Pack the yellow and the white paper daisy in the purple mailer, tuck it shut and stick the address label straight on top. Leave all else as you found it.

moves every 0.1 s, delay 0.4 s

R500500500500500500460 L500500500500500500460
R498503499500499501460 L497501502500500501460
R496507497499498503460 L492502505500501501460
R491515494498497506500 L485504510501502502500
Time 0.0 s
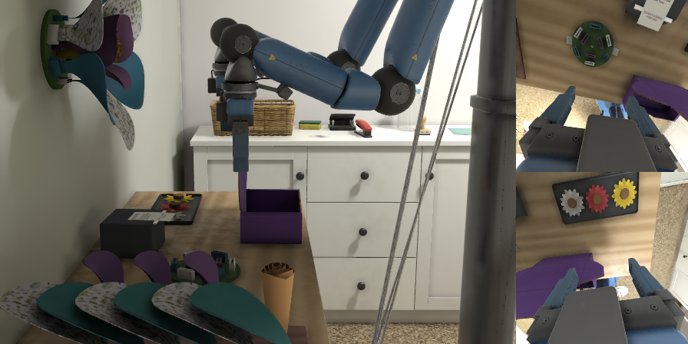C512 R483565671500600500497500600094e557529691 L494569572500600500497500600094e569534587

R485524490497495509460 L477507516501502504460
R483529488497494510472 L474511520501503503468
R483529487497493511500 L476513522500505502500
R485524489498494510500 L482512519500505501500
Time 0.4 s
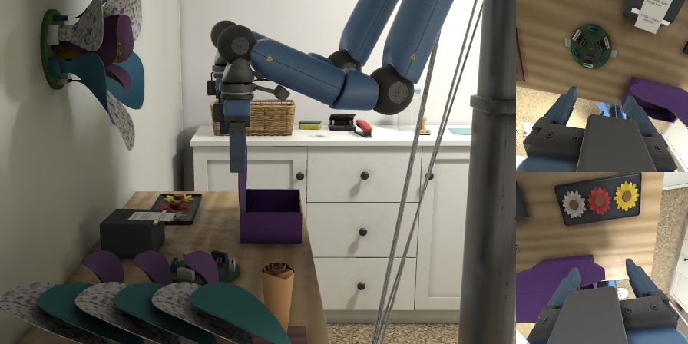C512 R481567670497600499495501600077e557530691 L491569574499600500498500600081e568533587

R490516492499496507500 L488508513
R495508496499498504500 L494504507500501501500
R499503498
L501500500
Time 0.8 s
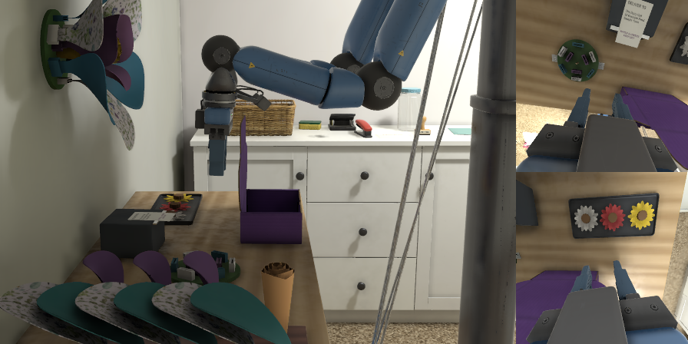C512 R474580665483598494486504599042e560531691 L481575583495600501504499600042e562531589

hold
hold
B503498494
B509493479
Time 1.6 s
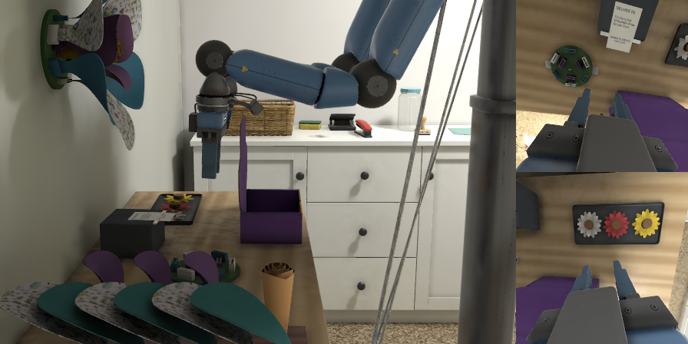C512 R471583666478597493484504599042e561531691 L477576587495600501507499600042e559530591

B514487467
B505495486
hold
hold
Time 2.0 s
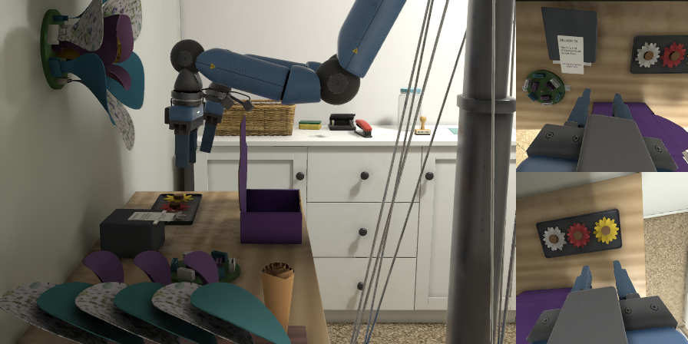C512 R466583696477597496499504600042e560531706 L460577618495600502522499598042e544530607

hold
R499501502
hold
hold
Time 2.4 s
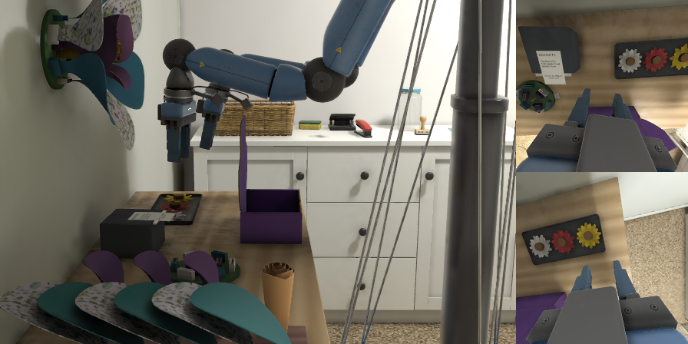C512 R466583704477597497503504600042e559531713 L457576627495600502526500597042e538530615

hold
hold
hold
R499503496500499502500 L499505503500501500500
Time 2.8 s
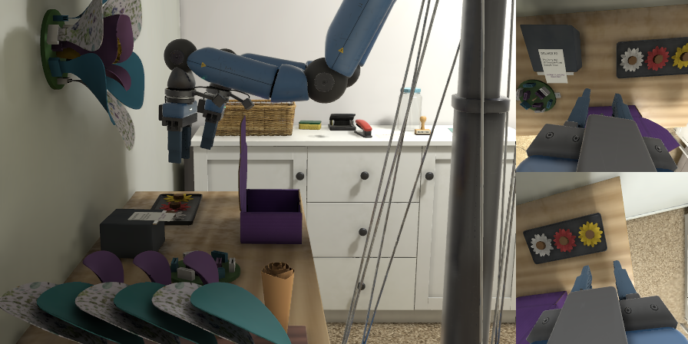C512 R466583704477597497503504600042e560531712 L457577626495600502526499597042e538530614

R495508495500498504500 L496512512500503500500
R490516494500497506500 L492520522500504501500
R486522493501495508500 L489527528500503502500
R482527490501493510500 L489533532500503503500
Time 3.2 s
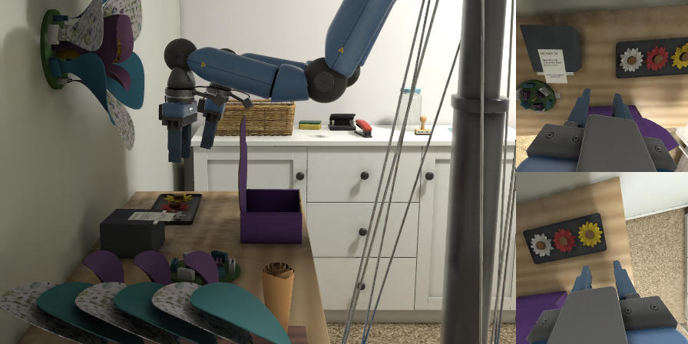C512 R467583704476597497503504600042e560531712 L457576626495600502526499597042e538530614

R479529487501492512500 L489536533501503505500
R479527488501492512500 L490536531503502506500
R482524490501493510500 L491532528503502506500
R487517493500495507500 L494524521502502505500
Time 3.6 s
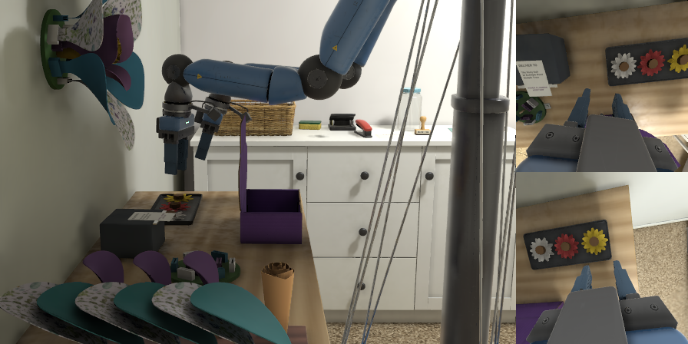C512 R462591701467594496497503600042e561532712 L453587636493600502531500595042e536529617

R491510495500497505500 L496515513501501504500
R496505498 L498507506501500502500
hold
hold
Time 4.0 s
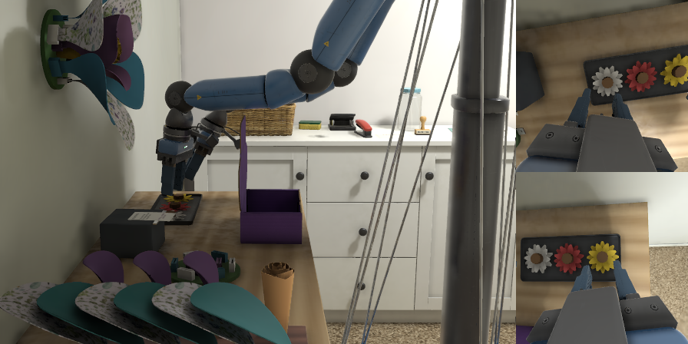C512 R453603696454588493485500599042e558530710 L449602649486599505534500594042e532526623

hold
hold
hold
hold
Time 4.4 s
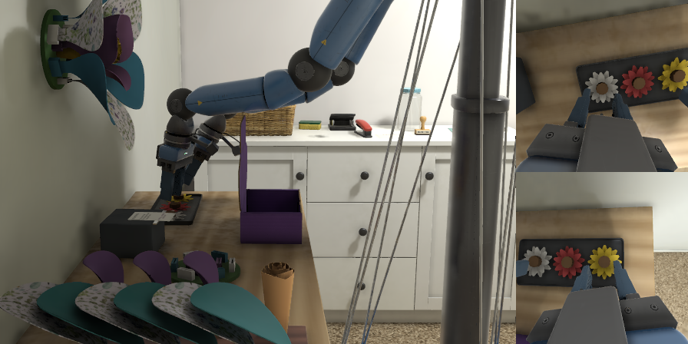C512 R451605695451587492484500599042e556530710 L448605652484598506535500594042e531525624

hold
R500500500 L500500501
hold
R500499501
hold
R500500500
R499501500 L500500500
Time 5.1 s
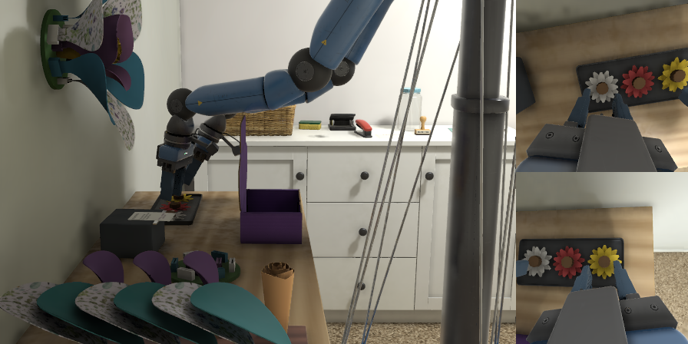C512 R451605695451587492484500599042e556530710 L448605652484598506535500594042e531525624

R497504500 L499505500
R493509501499500501497 L498511501500500500497
R489516501 L497517502
R487520501 L496520502
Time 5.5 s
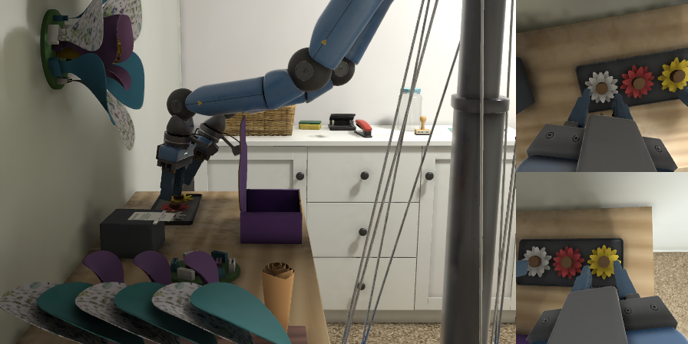C512 R451605695451587492484500599042e556530710 L448605652484598506535500594042e531525624

R489517500500500500497 L496518501
R493512499 L498514501500501500497
R498506499500500500497 L500507501500501500497
L500501500500500500497
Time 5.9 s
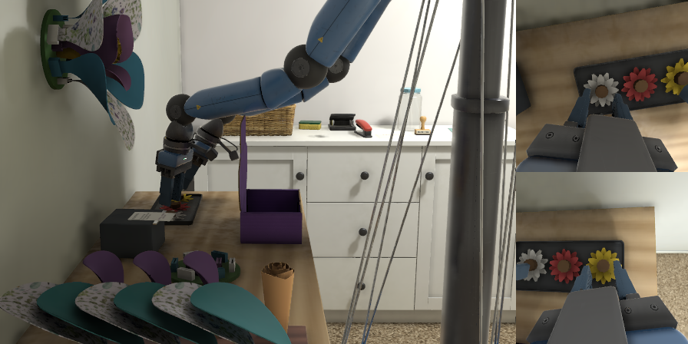C512 R448609696450586492484500599039e550527710 L447609652484598506535500594042e528523625

R501499500500500500497 L500499500500500500497
L501499500500500500497
R499499500500500500497 L500499500500500500497
L500500500500500500497
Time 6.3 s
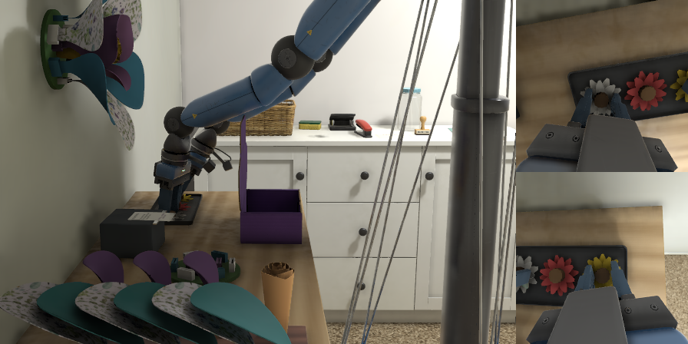C512 R445615695450586491484500599033e541520709 L446616653484599506536500593036e522519627

R500500500500500500497 L500500500500500500497
L500500500500500500497
R501499500500500500497 L500499500500500500497
hold
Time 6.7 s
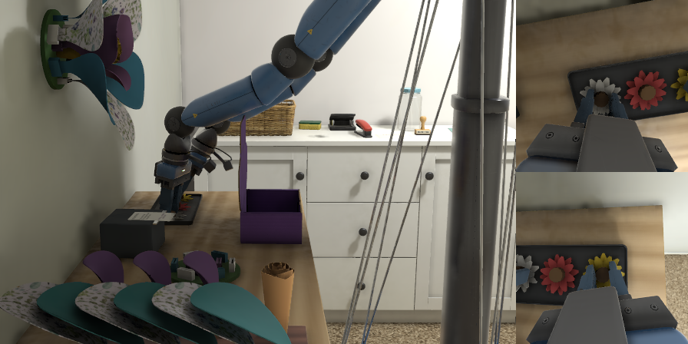C512 R445615695450586491484500599027e540520709 L446616653484599506536500593030e522518627

R500500500500500500497 L501500500500500500497
L500500500500500500497
L500500500500500500497
R500498500 L500498500
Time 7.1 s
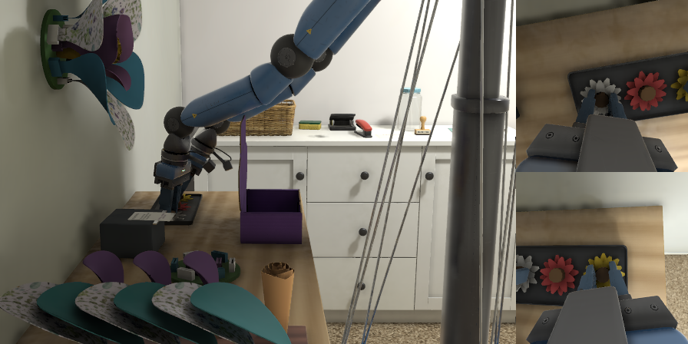C512 R445615695450586491484500599027e541520709 L446616653484599506536500593026e521518627

R500492500 L500494500
R501485502500499500500 L500489499
R502476510501497499500 L500483496500502500497
R503469519502495498500 L499477491500505500500
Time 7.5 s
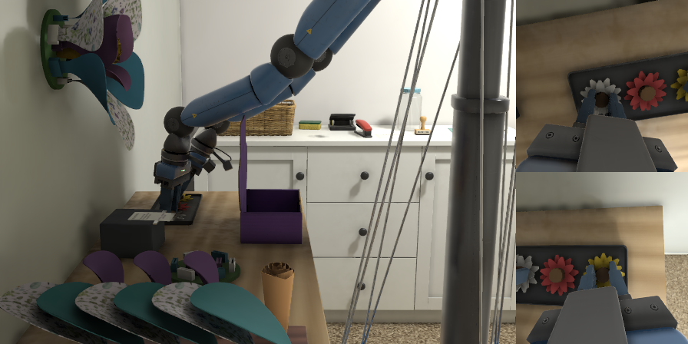C512 R445615695450586491484500599027e540520709 L446616653484599506535500593026e521518627

R505464526502493498500 L498470485501508499500
R506461531503491497500 L498467480501511498500
R507461531503491497500 L499469479500511498500
R508464528502491497500 L500473482500511498500
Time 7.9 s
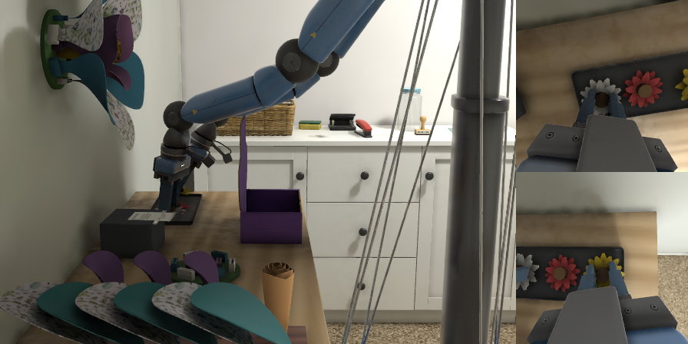C512 R445609697451587491482500598027e546524710 L446611652484599506537500593026e525521626

R507473521501493498500 L501481487500508498500
R505484514501495499500 L501488492500505499500
R502493507 L501494497
hold
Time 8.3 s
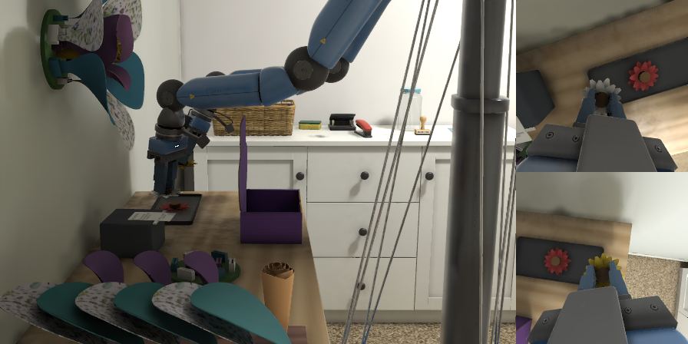C512 R448592710456589489470497595027e553528716 L445597644487599509550498587026e529525620

R500499500500500500497
hold
hold
hold
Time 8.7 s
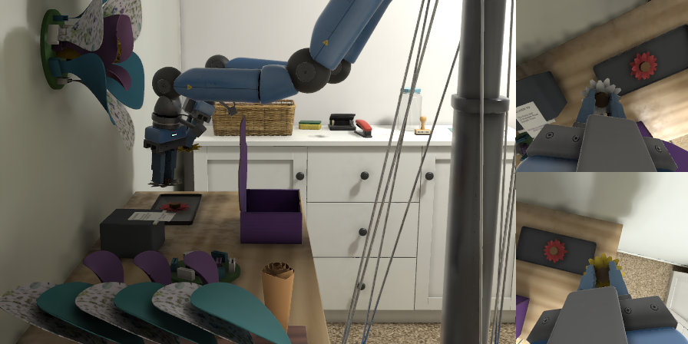C512 R450584717458590486462496593027e554529718 L446591640490599511557497582026e530525618

R500500500
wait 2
L500500499
B496504504
B488511512
B479519520
L503498496 B472525527
B468529531
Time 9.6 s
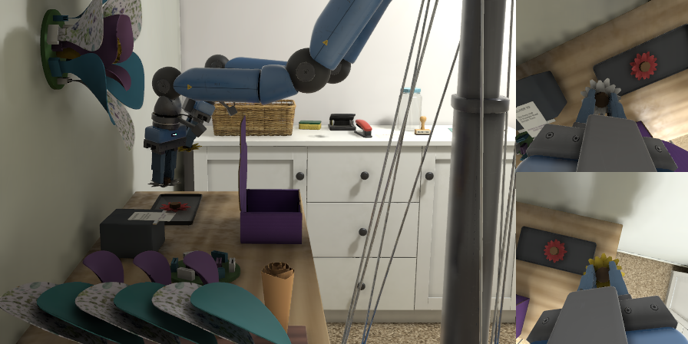C512 R450584717458590486462496593027e554529718 L445592640490599511557497582026e530525618

B465531534
B465531534
B468528532
B473524527
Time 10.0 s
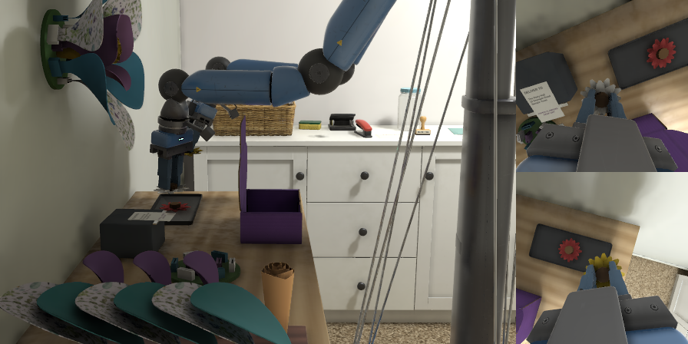C512 R453584700460590484457497590027e557529707 L453592624490599509552497585026e538525606

B479519521
B486512513
B495505506
hold
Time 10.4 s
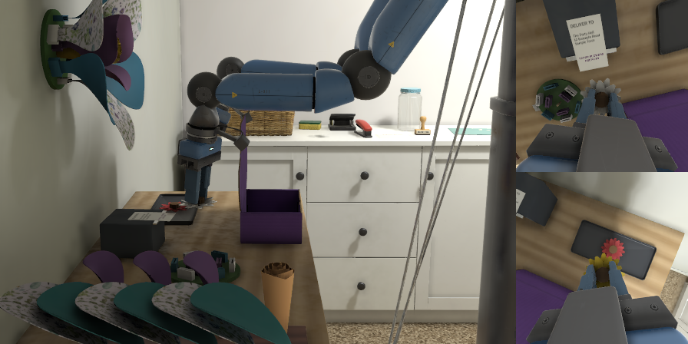C512 R464583667461590480448496585027e566529686 L471591591488599509543497590026e557525583

hold
hold
hold
hold
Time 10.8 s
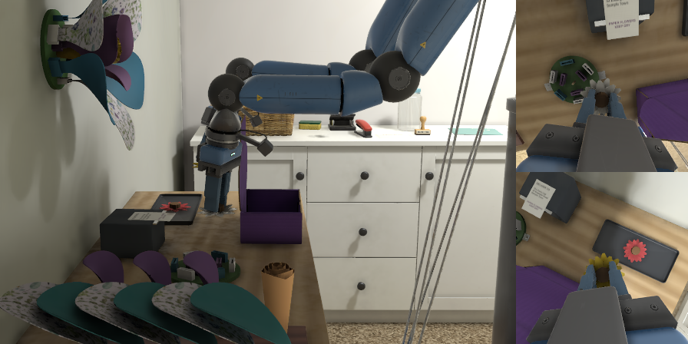C512 R469583653462590479444496583027e570529677 L480591578487599509539497592026e566525574

hold
hold
hold
hold
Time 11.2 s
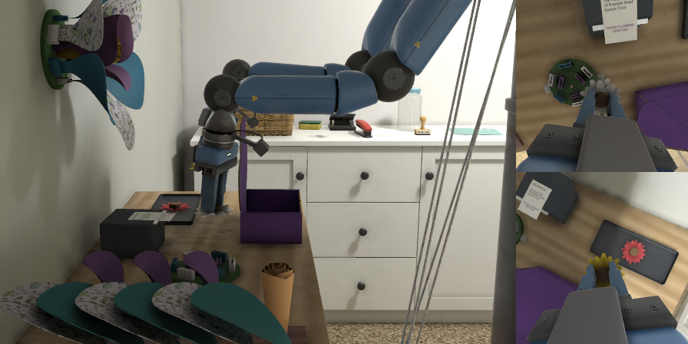C512 R467584655462590478444497583027e570529677 L478592579488599508539497592026e566525574

R501495505500498500500 L501497499500502500500
R504487510501496499500 L503492495500504499500
R508478517502493498500 L506487492500507499500
R511470522502490498500 L510483490500510498500
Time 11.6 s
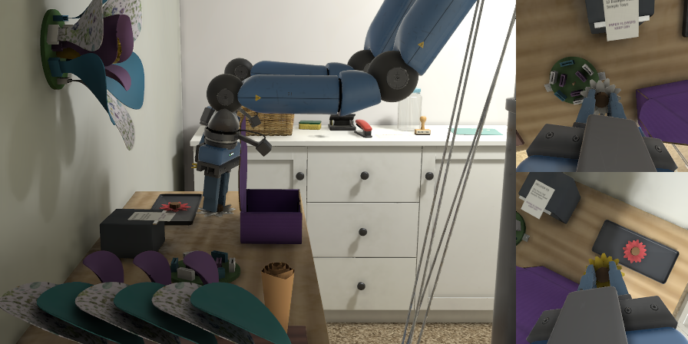C512 R468583654462590478444496583027e570529677 L480591578488599508539497592026e566525574

R519467525501487498500 L516483491499512498500
R528467523500485498500 L521486495498514498500
R538473517499483498500 L527493501498515499500
R546480509498482498500 L533499508498514499500
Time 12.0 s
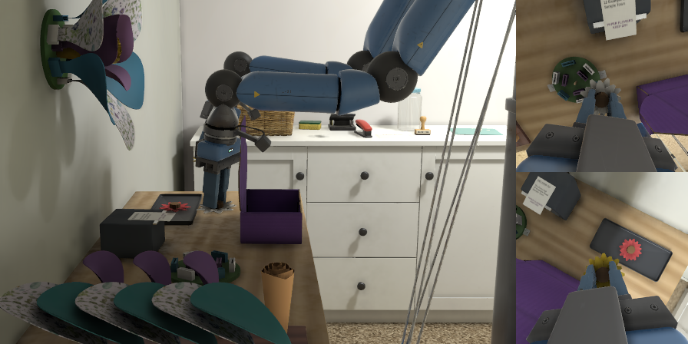C512 R470578659465591477439496579027e570529679 L480588577489599509545497589026e567526573

R550489499497482498500 L536506516497514500500
R551498491496482498500 L534510523497513501500
R549510484496482498500 L529511530499512501500
R543520478497482499500 L523511536501512501500
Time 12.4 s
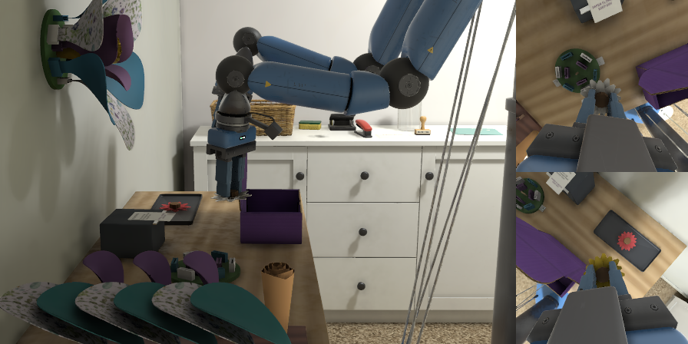C512 R481565668473592471423497564027e575531683 L489583574493599509562497578026e573529573

R532529473498483500500 L515510541503512502500
R521536470499485500500 L508509544505510503500
R510540469500486500500 L504509544505509503500
R502540469500488501500 L501510543505508502500
